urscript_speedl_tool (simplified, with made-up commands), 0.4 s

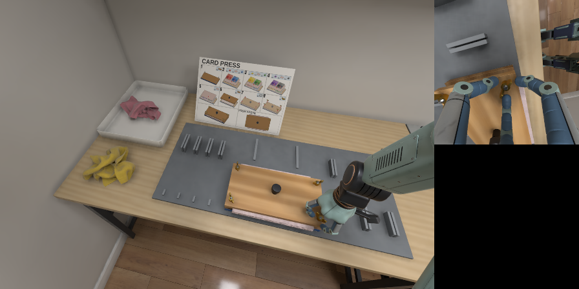R 334 655 211, 0 100 0, -84 0 -54, 34, tips 0 -25 147, 22 13 146, -22 13 146. Base. Camera 738, 0 79 61, 100 0 0

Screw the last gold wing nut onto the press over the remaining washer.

speedl(in_tool([0.000, 0.000, 0.002, 0.00, 0.00, 0.01]), a=5)
rq_move(211)
set_thumb([0.000, 0.012, 0.000])
set_index([-0.010, -0.004, 0.000])
set_middle([0.010, -0.005, 0.000])
set_base([0.000, 0.000, 0.000])
